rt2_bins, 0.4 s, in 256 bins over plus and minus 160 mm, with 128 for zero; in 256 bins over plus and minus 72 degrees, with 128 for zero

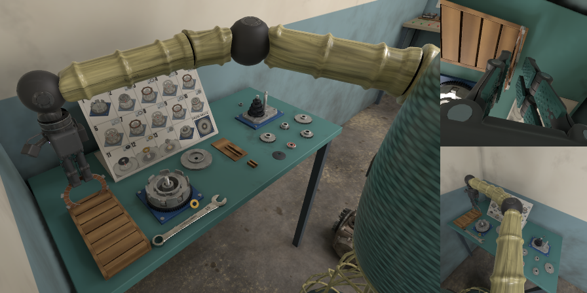R 782 361 125, 0 1 -100, 99 -16 0, 20. Base. Camera 179 522 597, 51 -62 -60, -78 -63 -1

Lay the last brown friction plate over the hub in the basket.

0 128 128 128 127 128 128 255 128 128 128
